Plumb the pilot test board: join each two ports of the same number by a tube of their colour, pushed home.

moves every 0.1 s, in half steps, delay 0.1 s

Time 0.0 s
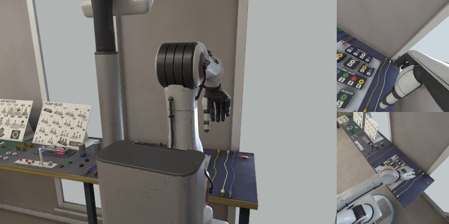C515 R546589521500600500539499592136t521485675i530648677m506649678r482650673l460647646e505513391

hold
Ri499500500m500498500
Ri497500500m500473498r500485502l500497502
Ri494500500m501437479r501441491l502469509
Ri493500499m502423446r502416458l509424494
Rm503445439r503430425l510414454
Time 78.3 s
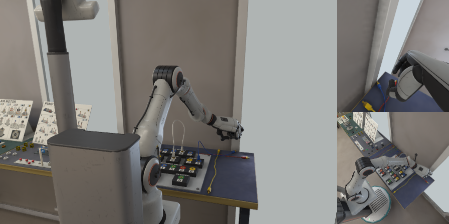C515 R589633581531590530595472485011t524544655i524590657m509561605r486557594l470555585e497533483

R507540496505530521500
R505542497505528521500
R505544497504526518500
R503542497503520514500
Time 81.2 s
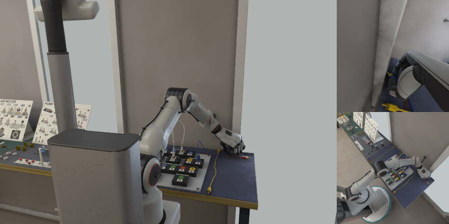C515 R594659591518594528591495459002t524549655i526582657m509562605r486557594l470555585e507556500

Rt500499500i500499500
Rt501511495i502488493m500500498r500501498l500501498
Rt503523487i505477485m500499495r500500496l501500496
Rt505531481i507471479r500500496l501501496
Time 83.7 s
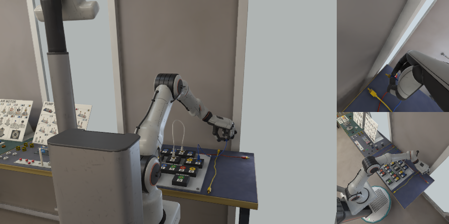C515 R581637584525597506597475495000t524552654i526578657m509564589r485561579l469560572e496540491

R455450490474474488500t502516492
R452450489475474489500
R450448489475474489500t503515492i503486492
R448448490475474489500t502512494i502489494
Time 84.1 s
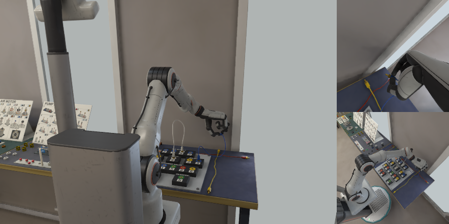C515 R572626582534594494593468519000t524552654i526578657m509564589r485561579l469560572e490533485

R448450490475476489500t502513493i502488493
R448450490475476489500t502511494i502489494
R446452490477476489500t502513493i502488493
R446452490476474487500t503515492i503487492
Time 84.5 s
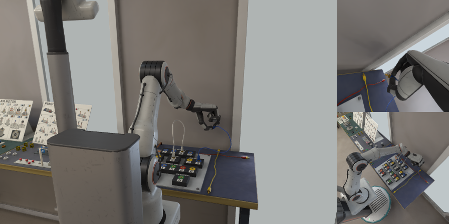C515 R561615580544588484584466543000t524551654i526578657m509564589r485561579l469560572e483527479

R442452491476474487500t502512494i502489494
R442456491476476487500i502490494
R442458491476476485500t502513493i502488493
R444466490478474485500t503515493i503487493
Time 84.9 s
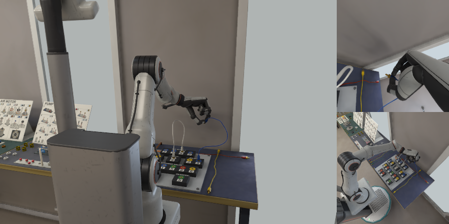C515 R549604578557580479570467564000t524551654i526578657m509564589r485561579l469560572e478522472

R445476492478474487500t503516492i503486492
R450492495478474487500t502515492
R456512498476476487500t502513493i501487492
R467536498476478487500t502513494i501488493
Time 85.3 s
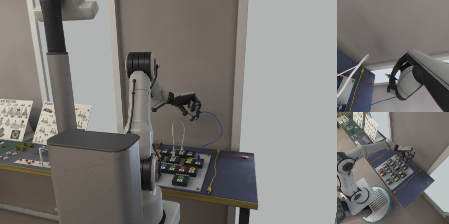C515 R538599577570568479552473581000t525552654i527578657m509564589r485561579l469560572e473519466

R473554498474478488500t502510495i502490495
R479566499474478488500t502509496i502492496r500501499
R484572500474478486500t502508496i502493496
R487582499474478486500t501509495i501491495
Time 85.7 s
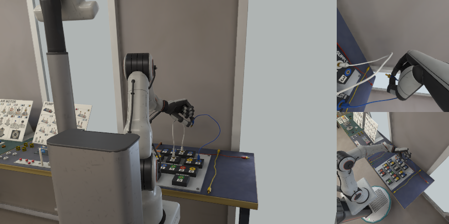C515 R532609577580556479535485593000t525552655i526578657m509564589r485561579l469560572e471520469

R492584500476478485500t502511494i502490494
R494590499478478485500t501514494i502486493
R498586499482480486500t502516493i503485492
R501574496488486491500t502517492i503484491
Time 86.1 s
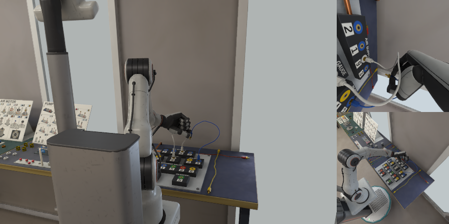C515 R530626578589542483518501598000t525551654i527578657m509564589r486562579l469560572e470526479

R505556495493492496500i503483490
R505530497t502517491
Rt502515493i495487493
Rt503513493
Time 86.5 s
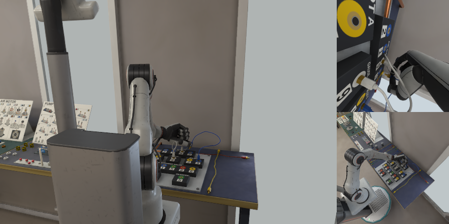C515 R531639578592536486512507599000t523552655i529578658m509564589r486562579l469560572e470531486

Rt503513494
Rt503514494
hold
hold
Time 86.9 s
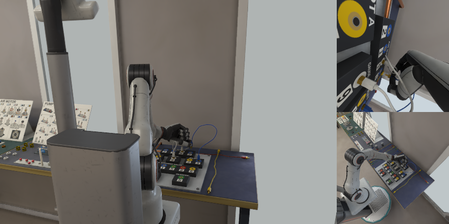C515 R531639578592537487512506599000t524552655i526578658m509564589r486562579l469560572e471531486

hold
R501498498
R503498497
hold
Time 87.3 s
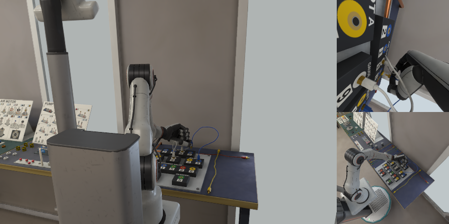C515 R531639578592537487512506599000t524552655i526578658m509564589r486562579l469560572e471531486

hold
hold
hold
hold
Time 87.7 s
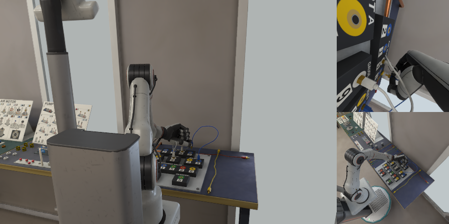C515 R531639578592537487512506599000t524552655i526578658m509564589r486562579l469560572e471531485

R498512500502500500500
R497522503
R496524501t502515493i503485491
R498516499
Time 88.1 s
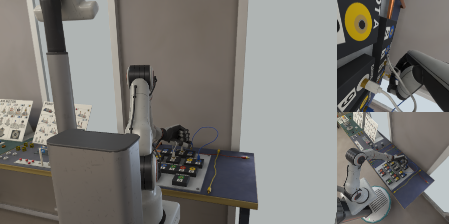C515 R531641579592537487512506599000t524552655i526578658m509564589r486562579l469560572e470532487

R499512496
R499508496t502513493i503486492
R499508496t502509496i502490495
R500506498
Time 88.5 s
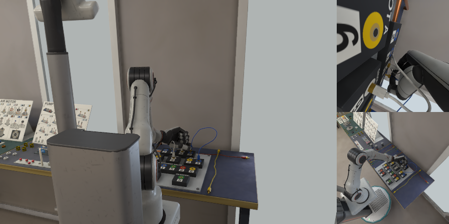C515 R530644579592537487512506599000t524552655i526578658m509564589r486562579l469560572e470534489

R500504498t502511495i502489494
Rt502512494i502487493
Rt502514493i503486491
Rt503516492i504484490
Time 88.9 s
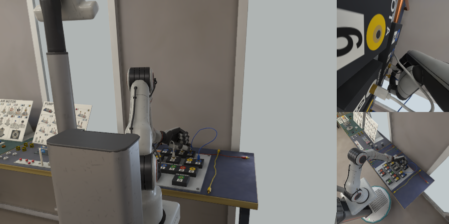C515 R530645579592537487512506599000t524552655i526578658m509564589r486562579l469560572e470534490

Rt503521489i504480487m500500501r500500501l501499501
R498508492t505530482i503470478r500499501
R497510488t507533478i498467474
R498508490t510533478i505466474
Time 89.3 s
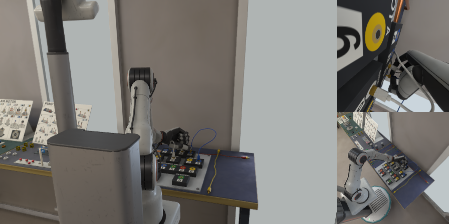C515 R530645579592537487512505599000t520554655i529579658m509564590r486561580l469559572e470534490

R500510492500500500500m500500499r500501499
R500512492t510533478
R502516491
hold
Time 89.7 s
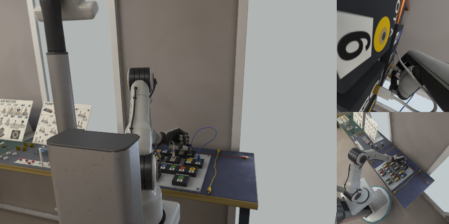C515 R530646578592537487512505599000t519554654i526579659m509564590r486561580l469559573e470534490

hold
R502510489
hold
hold
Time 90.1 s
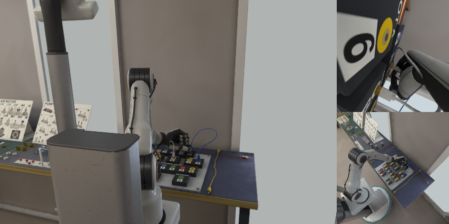C515 R530647578592538487512504599000t519555654i526580659m509564589r486561580l469559573e470535490

hold
hold
hold
R501504494
R501498498t509528483i507470478m500499502r499499501l500500501
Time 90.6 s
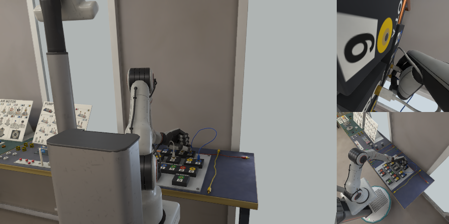C515 R530647578592538487512504599000t519555654i526580659m509564589r486561580l469559573e470535490

Rt507512492i503486489m500501505r500498506l501499502
R501496496500500500500t505496499i500504497m500499512r500496512l501498507
R503492495503500514500t505492500i499508498m500499507r500498507
R505486497504500528500t504491501i499509499m500499506l500499504
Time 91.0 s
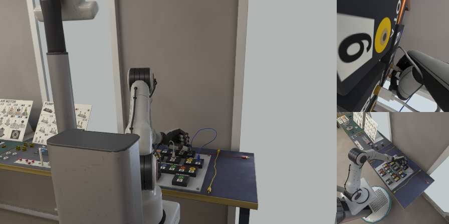C515 R530647578592538487512505599000t521553654i526580657m509564595r486558586l469558576e470534490

R506478499508500535500t501494501m500500505r500500503l500500502
R506478499509500537500i500501501m500500504r500500503l500500502
R507478496509500537500t499500500m500500503r500500503l500500502
R507478496509502537500m500500502r500500502l500500502
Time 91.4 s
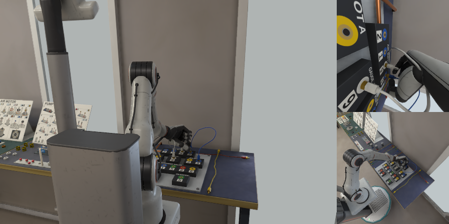C515 R530645578580559489511503599009t525545654i525589656m509562603r486557591l469557581e474527481

R507480496508502533500l501500502
R505482497506500525500t500501500
R503486497504500516500l501499501
R501490498502500510500l500499501
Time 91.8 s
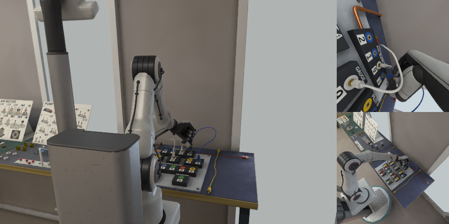C515 R531642578565576492511500599008t524545654i525588657m509562605r486557593l470557583e478522472

Rl500499501
hold
R500498498
hold
Rt500502500i500497499
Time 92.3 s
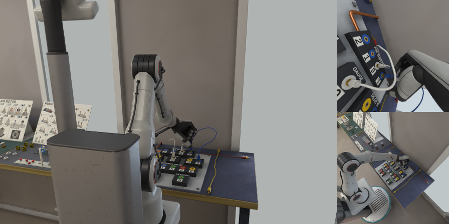C515 R531641578561579493511500599008t524546654i525588657m509562605r486557593l469555584e478521471

Rt500505500i500494499
R501498498
Ri501495500
Rt500502500i501496500
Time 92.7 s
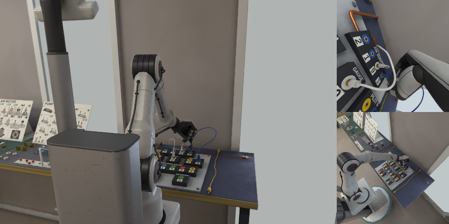C515 R531641578561579493511500599001t524550654i526583656m509562605r486557593l469555584e478521471

Rt500502500i501495500
Rt500503500i500495500
Rt500504500i500495500
Rt500504500i500495500
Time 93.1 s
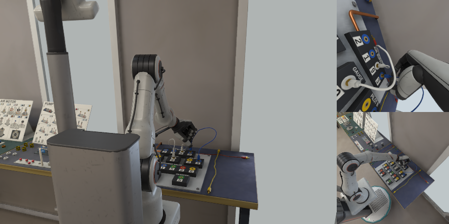C515 R531641578561579493511500599000t524553655i526577657m509562605r486557593l469555584e478521471

Rt500504500i501495500
Rt500505500i501495499
Rt500505499i500499499
Rt501507496i501493496
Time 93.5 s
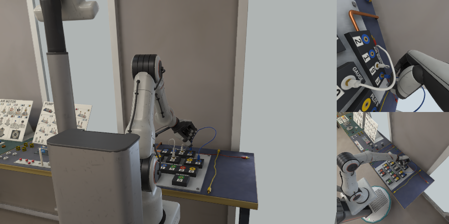C515 R531641578561579493511500599000t524555656i527575658m509562605r486557593l469555584e478521471

Rt503519488i504480487m500500496r500500496l501501497
Rt505530480i507470478l501501496
Rt505533477i507469475m500500495r500500496
Rm500500495r500500496l501501497
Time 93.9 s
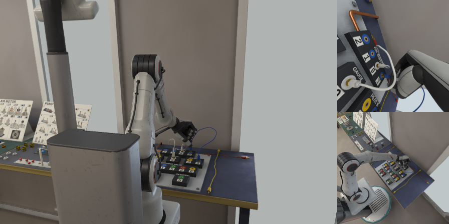C515 R531641578561579493511500599000t525557655i527573657m509562601r486557590l470556581e478521471

Rr500500496l501501497
Rt505532478m500500496r500501496l501501497
R500502498m500500496r500501496l500501497
R500506498m500500496r500501496l500501497
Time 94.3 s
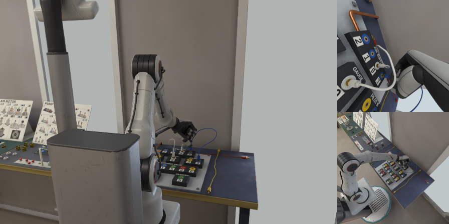C515 R531641578561579493511500599000t525557655i527573657m510562596r486558586l470558577e478521471

R499506496m500500496r500501496l500501497
R499508494m500501496r499501497l500501497
R499512494r499501497
R499514494m500501498r499502498
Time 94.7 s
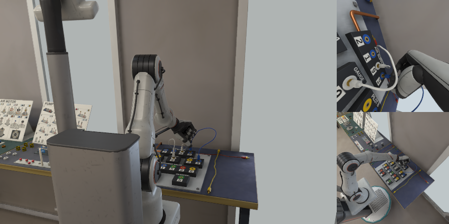C515 R531642578561579493511500599000t525558654i527573656m510563590r486559581l469559573e478522471

R501518494l500500499
R502522491r500502499
R502526491
R502530489
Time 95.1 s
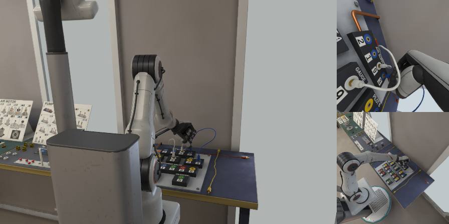C515 R530643578561579494511499599000t525557654i527573656m510564589r486561579l469559572e478522471

R504534489i507469477
R504538489
R504540489
hold
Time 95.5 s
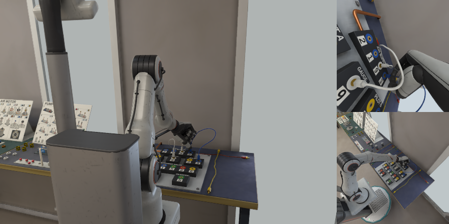C515 R530644578561579494511499599000t525558654i527573656m510564589r486561579l469559572e478522472

hold
hold
R502520491t505531480i507470478
R501508494t503522486i505479485m500500503r500499502l501499502
